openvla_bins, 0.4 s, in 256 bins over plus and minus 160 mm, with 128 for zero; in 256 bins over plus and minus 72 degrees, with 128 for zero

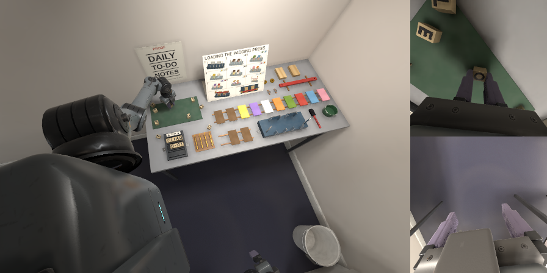R 219 532 634, 0 36 93, 41 85 -33, 94. L -234 -216 1074, 0 36 93, 60 -75 29, 25. Base. Head 66 69. Camera 1754, 0 -36 -93

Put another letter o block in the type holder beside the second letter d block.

128 128 128 128 128 128 255 128 134 102 128 133 141 37 128 128 128 128 128
